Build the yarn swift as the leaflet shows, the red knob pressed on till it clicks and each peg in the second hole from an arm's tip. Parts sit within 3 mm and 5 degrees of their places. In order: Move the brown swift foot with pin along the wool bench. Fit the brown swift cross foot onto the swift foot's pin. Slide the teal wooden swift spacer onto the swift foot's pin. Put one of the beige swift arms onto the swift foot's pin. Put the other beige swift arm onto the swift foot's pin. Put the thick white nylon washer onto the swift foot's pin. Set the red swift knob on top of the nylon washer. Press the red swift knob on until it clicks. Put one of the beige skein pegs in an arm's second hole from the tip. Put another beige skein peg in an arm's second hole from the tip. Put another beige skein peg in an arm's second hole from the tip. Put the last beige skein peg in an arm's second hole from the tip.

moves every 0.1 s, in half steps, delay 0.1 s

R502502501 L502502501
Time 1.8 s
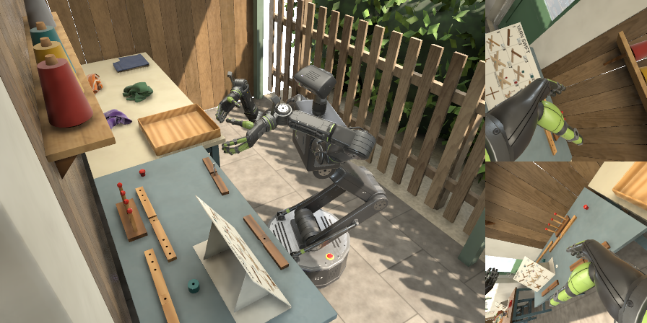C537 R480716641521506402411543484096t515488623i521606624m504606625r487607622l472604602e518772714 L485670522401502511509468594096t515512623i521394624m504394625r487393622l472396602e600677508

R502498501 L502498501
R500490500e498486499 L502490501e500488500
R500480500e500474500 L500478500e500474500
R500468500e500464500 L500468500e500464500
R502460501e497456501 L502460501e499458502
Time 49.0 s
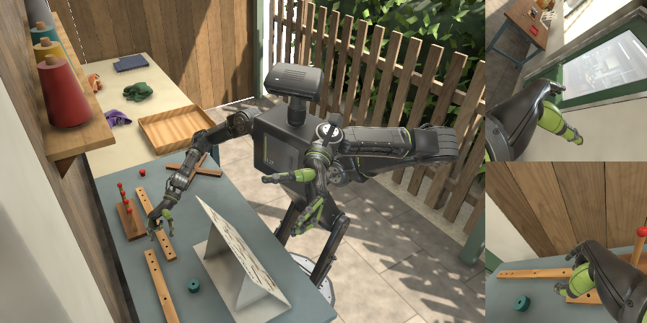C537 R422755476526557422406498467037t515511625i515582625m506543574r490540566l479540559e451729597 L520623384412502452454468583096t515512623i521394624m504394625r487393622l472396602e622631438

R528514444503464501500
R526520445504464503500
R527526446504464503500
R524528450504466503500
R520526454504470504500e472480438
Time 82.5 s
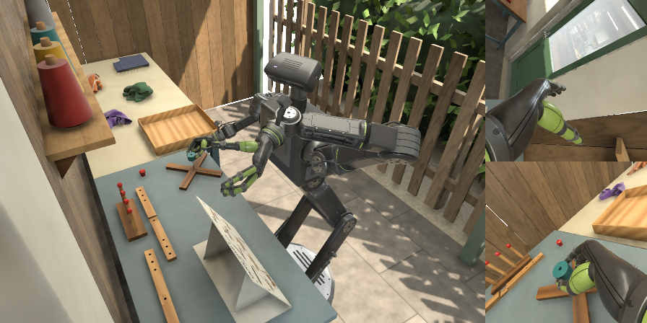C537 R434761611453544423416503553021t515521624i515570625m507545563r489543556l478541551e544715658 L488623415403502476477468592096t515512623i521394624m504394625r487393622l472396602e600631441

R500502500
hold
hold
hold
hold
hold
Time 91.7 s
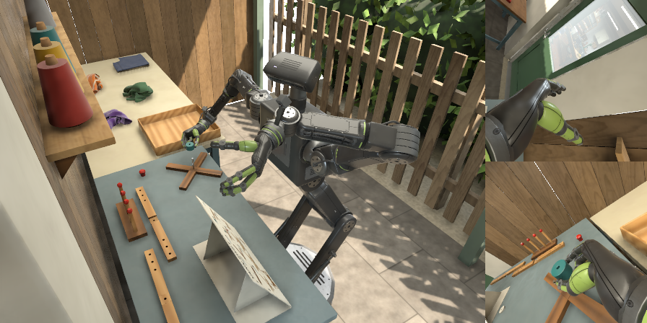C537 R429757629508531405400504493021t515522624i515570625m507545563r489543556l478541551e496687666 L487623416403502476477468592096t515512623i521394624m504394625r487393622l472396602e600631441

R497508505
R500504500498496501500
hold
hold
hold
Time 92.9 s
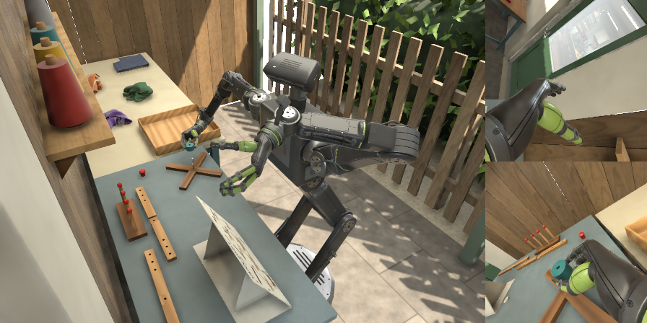C537 R429759629514531406401503487021t515522624i515570625m507545563r489543556l478541551e485686662 L487623416403502476477468592096t515512623i521394624m504394625r487393622l472396602e600631441

R515506444e504488505
R513506448e500490503
R511504458e498492501
R506504476
hold
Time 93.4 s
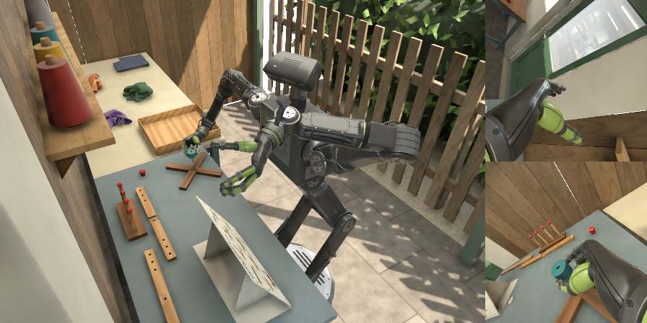C537 R433759615514530406401504486021t515522624i515570625m507545563r489543556l478541551e485683662 L487623415403502476477468592096t515512623i521394624m504394625r487393622l472396602e600631441

R502502499
hold
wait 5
R503502500499502498500
R505506503497502500500
R505508503
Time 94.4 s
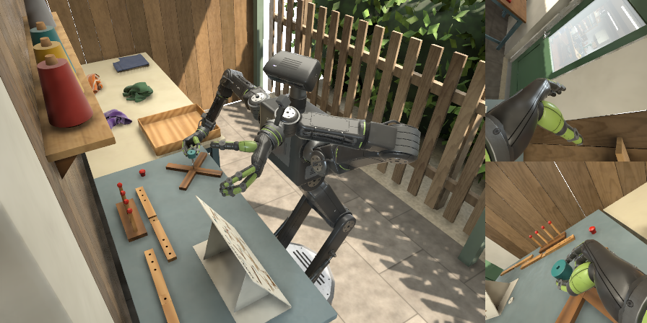C537 R433760615514530406401505487021t515522624i515570625m507545563r489543556l478541551e485683662 L487623416403502476477468592096t515512623i521394624m504394625r487393622l472396602e600630441

R502508499
R500506497
R500506497
R500506497
R502506496
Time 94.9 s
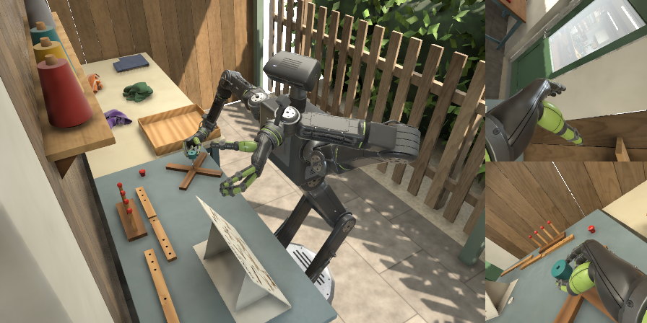C537 R433761615513529405401504487021t515522624i515570625m507545563r489543556l478541551e484684661 L487623416403502476477468592096t515512623i521394624m504394625r487393622l472396602e600630441

R502506496
R500506497
R500506497
R502508499
R502512499
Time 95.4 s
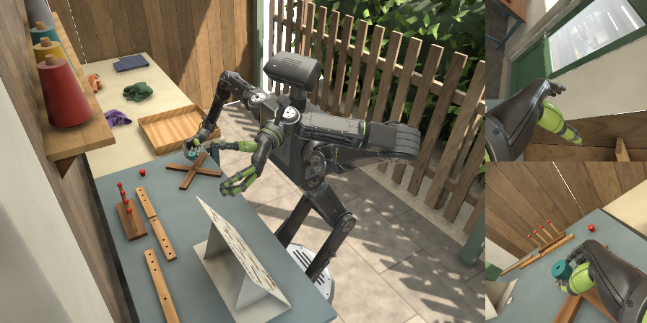C537 R433762615513529405401504487021t515522624i515570625m507545563r489543556l478541551e482685661 L487623416403502476477468592096t515512623i521394624m504394625r487393622l472396602e600630441

R502512499
R502512499
R502512499
R502512499t500515497
R502512499
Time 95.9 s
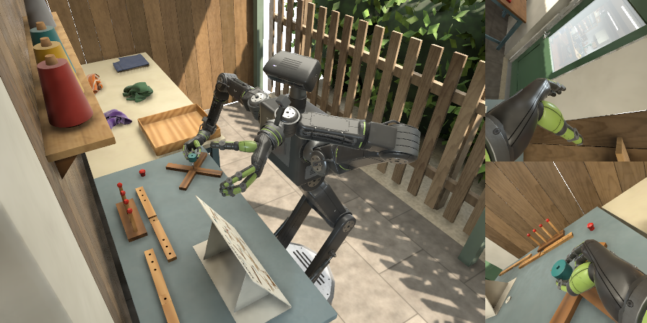C537 R433765615514529405401504487021t515522624i515570625m507545563r489543556l478541551e479686659 L487623416403502476477468592096t515512623i521394624m504394625r487393622l472396602e600630441

R502512499499500498500e497508497
R502512499e499508498
R500510500e499506498
R500508500e497502497
R502508499e497502497
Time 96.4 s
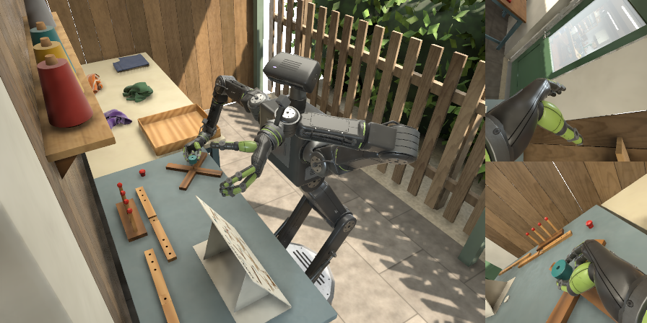C537 R433768615514529405401505487021t514522624i515570625m507545563r489543556l478541551e477689658 L487623416403502476477468592096t515512623i521394624m504394625r487393622l472396602e600631441

R502508499e499502498
R502506499e500502500
Re503500500
hold
hold
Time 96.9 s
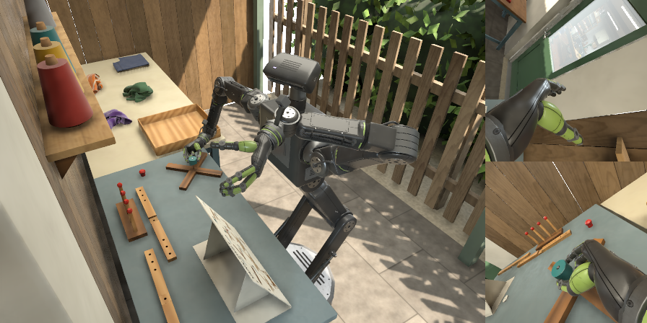C537 R433769615514529405401505487021t514522624i515570625m507545563r489543556l478541551e476690657 L487623416403502476477468592096t515512623i521394624m504394625r487393622l472396602e600631441

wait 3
R502500499
hold
hold
Rt502515497
hold
R502502499501500502500
R502502499504500502500
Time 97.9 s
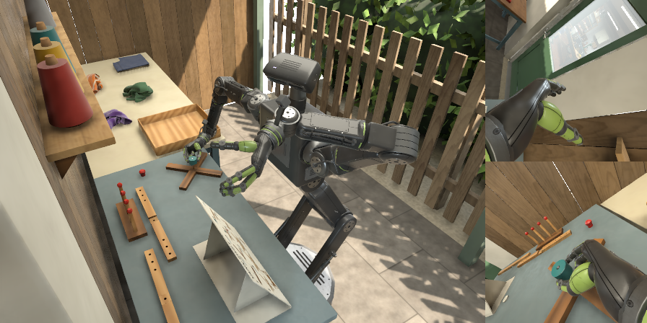C537 R433769615514529405401505487021t514522624i515570625m507545563r489543556l478541551e476690657 L487623416403502476477468592096t515512623i521394624m504394625r487393622l472396602e600631441

R502504499510500502500
R502506499515500502500
R502508499521500503500
R502508499524500503500
R502508499522500504500e522480513
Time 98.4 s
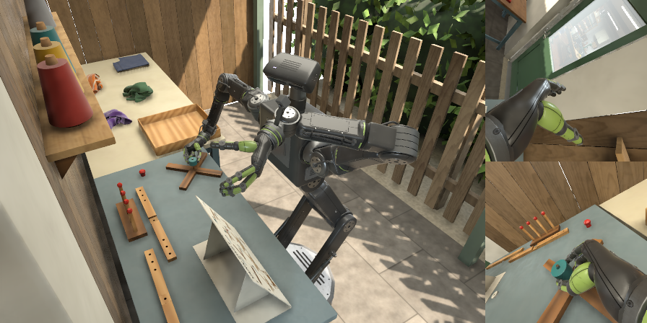C537 R433771615513541410401504487021t515521624i515570625m507545563r489543556l478541551e480687659 L487623416403502476477468592096t515512623i521394624m504394625r487393622l472396602e600631441

R500508497522500504500e518480508 Le500496500
R500508497521500503500
R500510497520500501500
R500508497518500503500
R500510497514500504500
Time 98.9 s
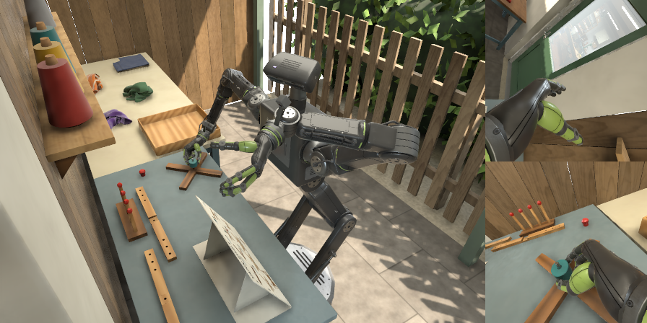C537 R433773614512558420401504488021t515521624i515570625m507545563r489543556l478541551e485683662 L487623415403502476477468592096t515512623i521394624m504394625r487393622l472396602e600631441

R502510499511500504500
R502512499
R502512499503500500500
R500514500
R500514500
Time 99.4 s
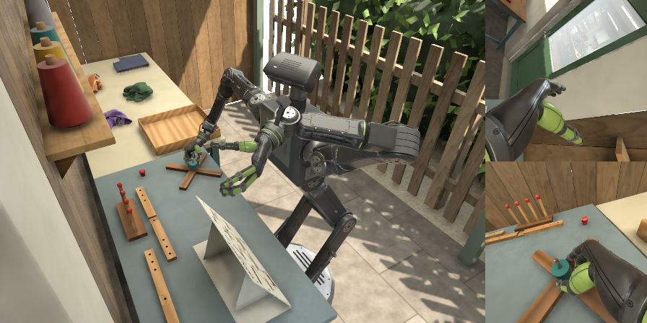C537 R433776614511564424401503488021t515521624i515570625m507545563r489543556l478541551e486682662 L487623415403502476477468592096t515512623i521394624m504394625r487393622l472396602e600631441

R500512497
R502510499
R502508499
R502508499
hold
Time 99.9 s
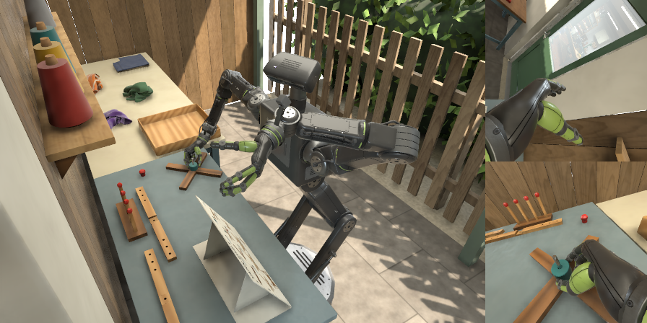C537 R433778614511564424401503488021t515521624i515570625m507545563r489543556l478541551e484684661 L487623416403502476477468592096t515512623i521394624m504394625r487393622l472396602e600631441

hold
R500504497t500511498i501489497
Rt500504499i500496499
Rt500499500i500501500
Rt500497500i500503500
Rt500495500i500505500
Rt500489500i500512501m500499505r500498504l500500503
Rt500492500i500514501m500500506r500499503l500499503
R500502500i500513500m500500506r500498507l501498506
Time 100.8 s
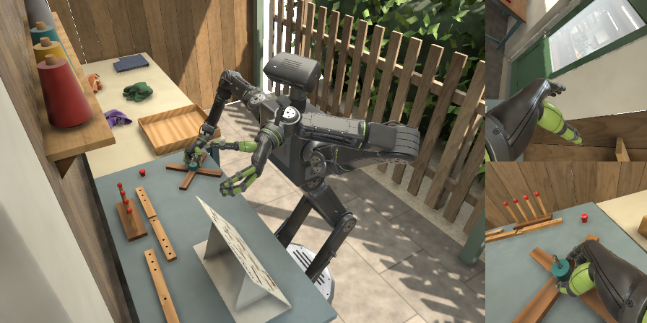C537 R433779614511564424401503488030t515515624i515575625m507545564r490543557l478541551e483684661 L487623416403502476477468592096t515512623i521394624m504394625r487393622l472396602e600631441

Ri500509499m500500506r500500504l501499504
Rr500500504l500500503
R502498499i499502500m500499504r500500502l500500502
R501478502t500501500i499499500r500500502
R501454504i500496500
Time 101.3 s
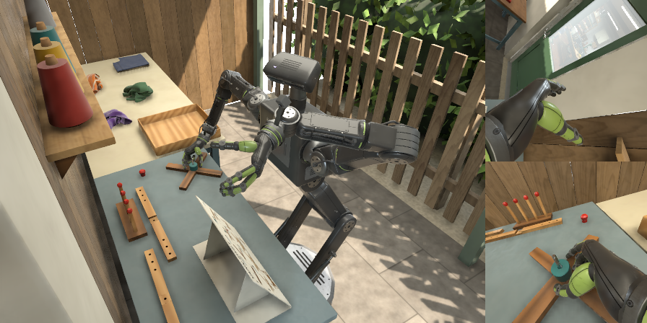C537 R433779614511564424401503488042t515510624i515589625m507544573r490541564l478540558e484684661 L487623416403502476477468592096t515512623i521394624m504394625r487393622l472396602e600631441

R501432507i500495500r500500501l501500501
R502416506i500496500r500499501
R503412503
R500416500r500499501
R500434497499498498500
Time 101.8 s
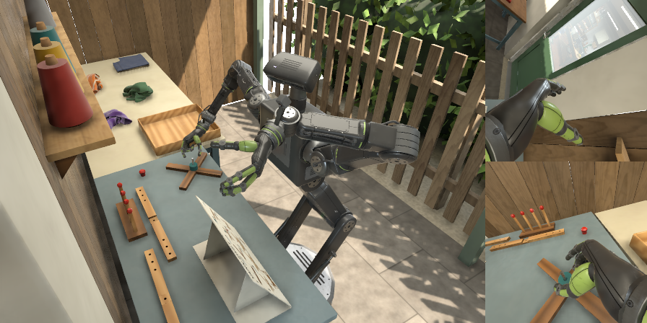C537 R433759616511564424401503488038t515511624i515584625m507544574r490541565l479540559e497673666 L487623416403502476477468592096t515512623i521394624m504394625r487393622l472396602e600631441

R500452497
R502476499
hold
hold
R499502498
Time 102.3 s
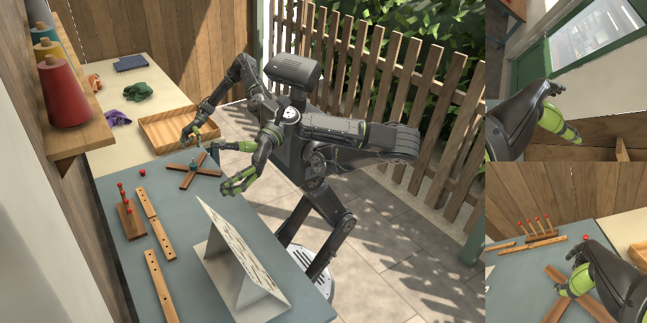C537 R433748616512564424401503487038t515511624i515584625m507544574r490540566l479540559e501665665 L487623416403502476477468592096t515512623i521394624m504394625r487393622l472396602e600631441

B499500501
B495500508
B488500520
B479499535
B471498548
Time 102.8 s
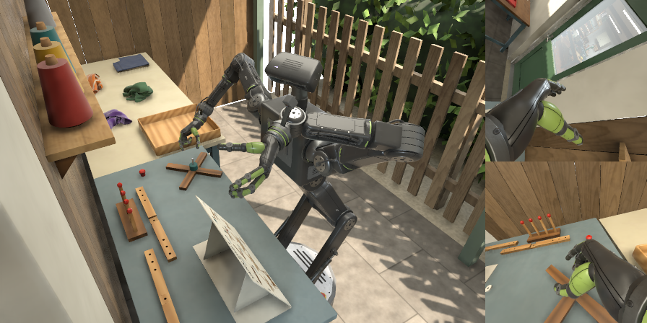C537 R432748612515564425401504483038t515511624i515584625m507544574r490540566l479540559e500666665 L494624414404502472473468591096t515512623i521394624m504394625r487393622l472396602e605631443

B465497558
B461497565
B458497570
B457496571
B459496569
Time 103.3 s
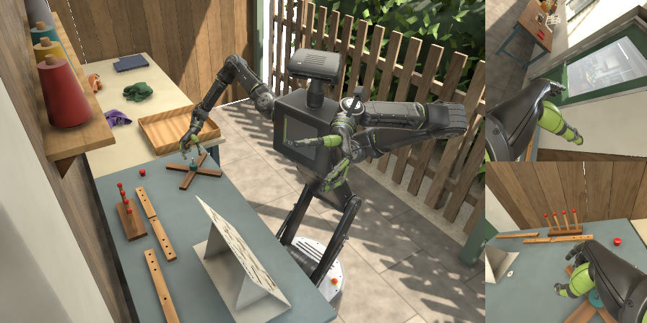C537 R438748594533564430408503460038t515511624i515584625m507544574r490540566l479540559e490666661 L546623417413502450452468582096t515512623i521394624m504394625r487393622l472396602e642631469

B462497564
B467497556
B473498545
B481499532
B489500518
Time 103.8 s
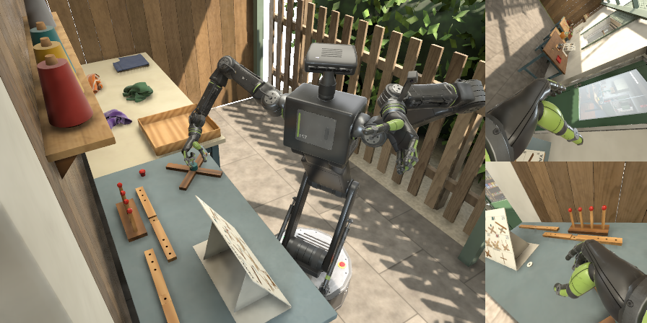C537 R445748580547564439419503442038t515511624i515584625m507544574r490540566l479540559e481666656 L588623430426502433436468570096t515512623i521394624m504394625r487393622l472396602e673631503

hold
hold
hold
hold
hold
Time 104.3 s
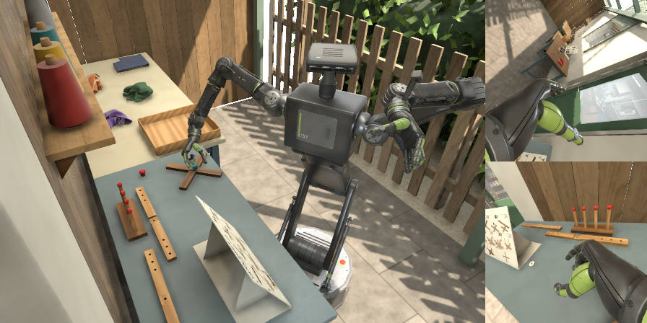C537 R445748578548564440420503440038t515511624i515584625m507544574r490540566l479540559e480666655 L591623430427502432435468569096t515512623i521394624m504394625r487393622l472396602e677631508

hold
R499502496500500502500
R491502488501500506500
R481502475502498512500
R470502465504498518500e483506485
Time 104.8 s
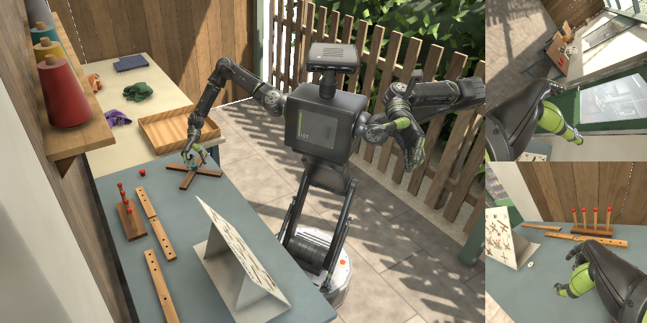C537 R444748577546566440420501440038t515511624i515584625m507544574r490540566l479540559e480666655 L592623431427502432435468569096t515512623i521394624m504394625r487393622l472396602e677631508

R462502453505500522500e477508480
R453502442506500527500e472514475
R447498431505500532500e470522474
R445496422505502534500e467526468
R442492416507504535500e466528464
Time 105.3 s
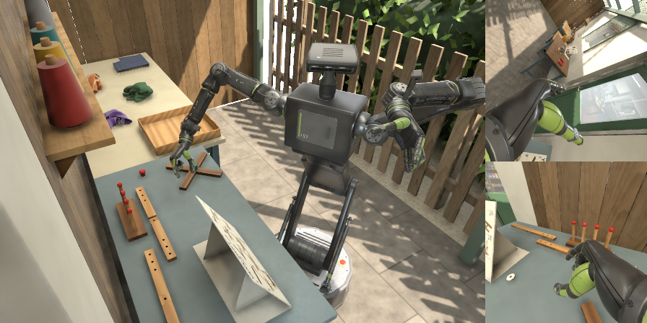C537 R431748562529578444423484439038t515511624i515584625m507544574r490540566l479540559e473670649 L591623431427502431435468569096t515512623i521394624m504394625r487393622l472396602e677631508

R443490414507506535500e468534464
R445486413507510533500
R450486416510512529500
R453484424510514527500
R458488435512516520500
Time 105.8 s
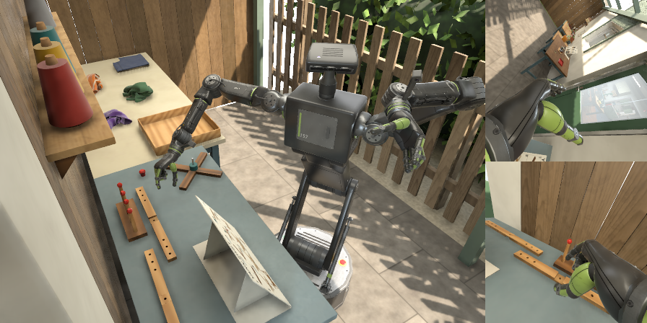C537 R415746539501587450426467441038t515511624i515584625m507544574r490540566l479540559e464681638 L591623431427502431435468569096t515512623i521394624m504394625r487393622l472396602e677631508

R462488447513516514500e484558462 Le500500502
R472498463516516507500e491564469
R479510480517518503500e496566470
R485510489516516497500e498558470
R492516502516514490500e503556475
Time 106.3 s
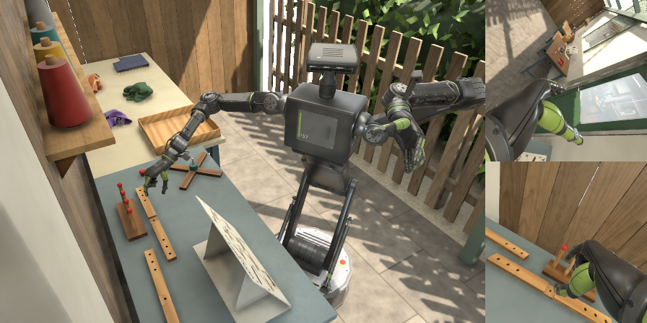C537 R406746528488592464421469447038t515511624i515584625m507544574r490540566l479540559e461697629 L591623431427502431435468569096t515512623i521394624m504394625r487393622l472396602e677631509

R500522510518512486500e508554480
R508526517517508484500e511552483
R512526520515504485500e512544487
R513526522513504483500e512538489
R513522522509502484500e511532492
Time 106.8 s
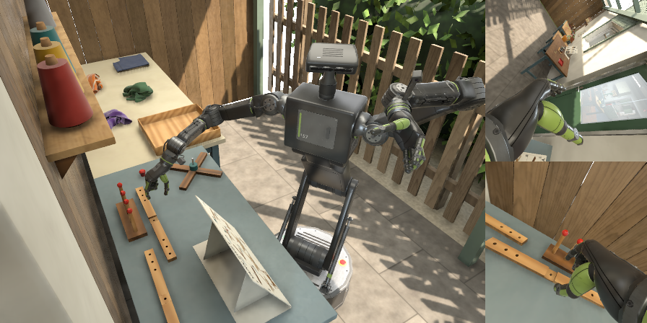C537 R408752532499598479414489450038t515511624i515584625m507544574r490540566l479540559e463711623 L591623431427502432435468569096t515512623i521394624m504394625r487393622l472396602e677631509

R514520518507500486500e509526494
R511514514506500491500e507518494
R508508511505500495500e504510497
hold
R502502502
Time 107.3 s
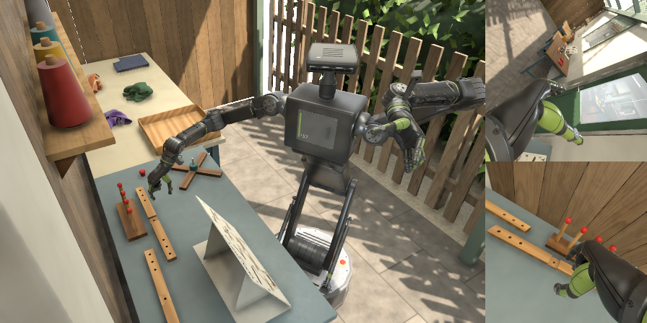C537 R410756536509599485413500450038t515511624i515584625m507544574r490540566l479540559e465717622 L591623431427502432435468569096t515512623i521394624m504394625r487393622l472396602e677631509

hold
hold
R500502498i500498500
R486518493t500502500i500496500
R470536484t500507500i501492500m500500498r500500499l500500499
R456550476t500502500i500498500m499500500r501500500l500499500
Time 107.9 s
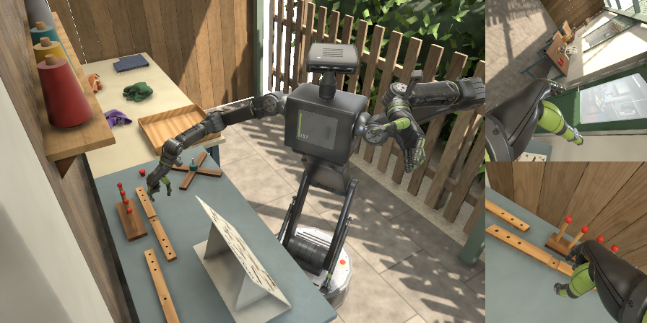C537 R408759535509599485413500450035t515512624i515581625m507544574r490540566l479540559e465719620 L591623431427502432435468569096t515512623i521394624m504394625r487393622l472396602e677631509

R451558471500502500500t500507500i500493500m500500499r500500499l500500499
R458552476t500499500i500502500m500500501r500500501l500500501
R470538482
R484520491
hold
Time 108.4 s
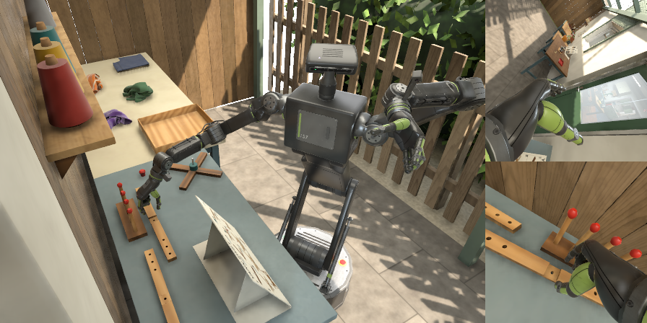C537 R397771528509598485413501451031t515515624i515579625m506544574r490540566l478539559e465724605 L591623430427502431435468569096t515512623i521394624m504394625r487393622l472396602e677631509

hold
hold
hold
hold
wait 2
R500522510
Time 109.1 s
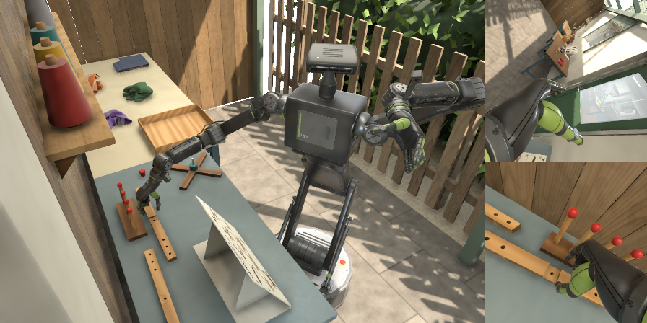C537 R396771528509598485413500451032t515514624i515579625m506544574r490540566l478539560e465725604 L591623430427502432435468569096t515512623i521394624m504394625r487393622l472396602e677631509

R500542518500502500500
R502548518
R502540512498502500500
R501524506
hold
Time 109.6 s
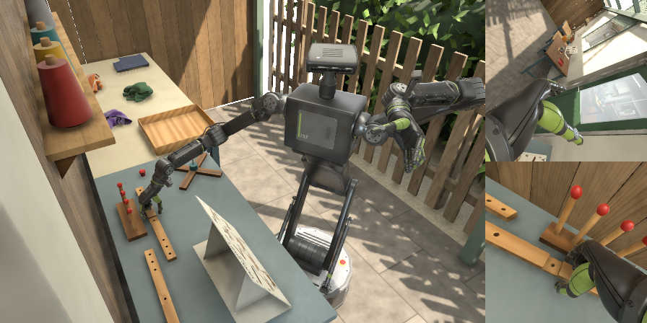C537 R396781531509598484412500452032t515514624i515579625m506544574r490540566l478539560e467727605 L591623431427502432435468569096t515512623i521394624m504394625r487393622l472396602e677631509

hold
hold
Rt500505500i500496500
hold
Rt500505500i500496500
Rt500504500i500496500
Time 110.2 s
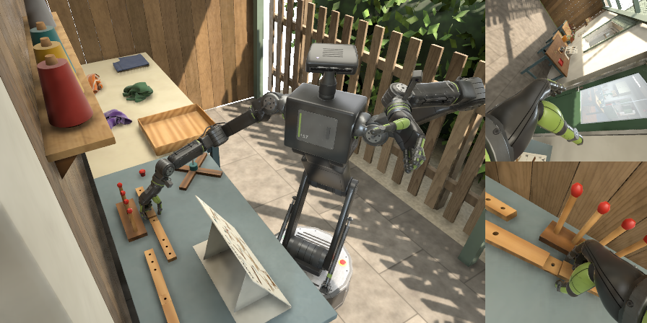C537 R396781532508598484412500452027t515518624i515576625m506544574r490540566l478539560e467728605 L591623431427502432435468569096t515512623i521394624m504394625r487393622l472396602e677631509

Rt500504500i500496500
Rt500504500i499500500
Rt500504500i500502500
Rt500504500
Rt499504500
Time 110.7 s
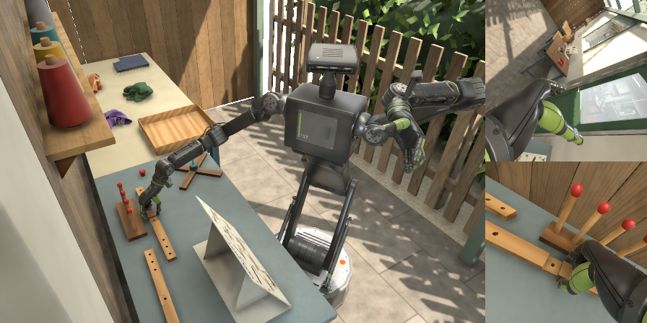C537 R396781532508598484412500452020t516524625i515576625m506544574r490540566l478539560e467728605 L591623431427502431435468569096t515512623i521394624m504394625r487393622l472396602e677631509

Rt500505500
Rt500504499i500496500r500500499
Rt501517495i501482497m500500498r500500498l501500498
Rt503532487i504467490m500500497r500500497
Rt505542479i506458482m500500497r500500497l501500497
Rt505541479m500500497r500500497
Rt505542479i506457481m500500497r500500497l501500498
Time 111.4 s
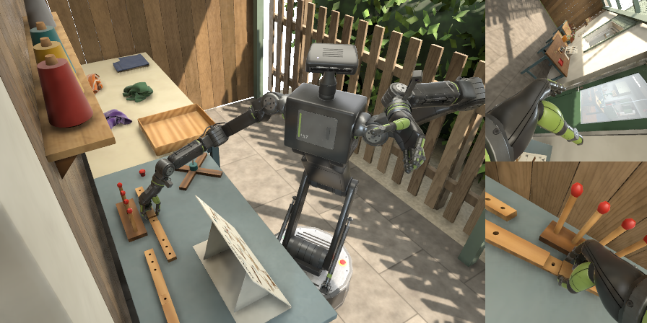C537 R396781532508598484412500452014t516529624i516573625m506544571r490540563l479539557e467728605 L591623431427502432435468569096t515512623i521394624m504394625r487393622l472396602e677631509

Rt505541479i506456480m500500497r500500497l500500498
Rm500500497r500500497l500500498
hold
R502498502m500500497r500501497l500501498
R502492502
R501476504m500500497l500501498
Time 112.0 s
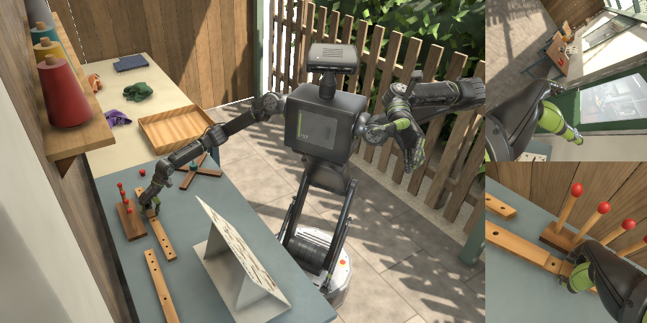C537 R396781532508598484412500452014t515530624i515574625m506544566r490540559l479540554e467728605 L591623431427502432435468569096t515512623i521394624m504394625r487393622l472396602e677631509

R503458505500502500500
R511450524500506500500m500501498r500501499l500501499
R524450554498514500500
R532458577498520500500
R539470588498520498500r499501499l500501499
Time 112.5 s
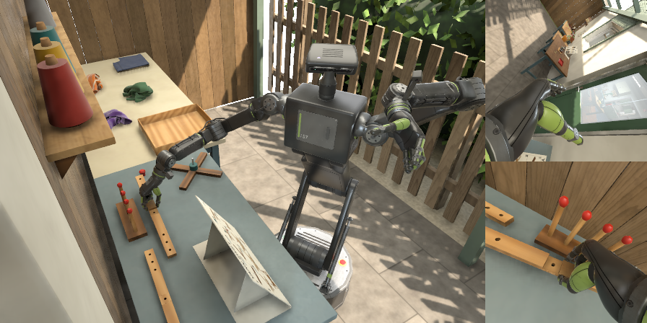C537 R398771538507598484410499457014t515530624i515574625m506545563r490541557l478541552e467724615 L591623430427502432435468569096t515512623i521394624m504394625r487393622l472396602e677631509

R543478589498522498500e526468595
R543480589498522498500e540486586
R542480591498522498500e551498577
R542480591498524498500
R542480593500524498500
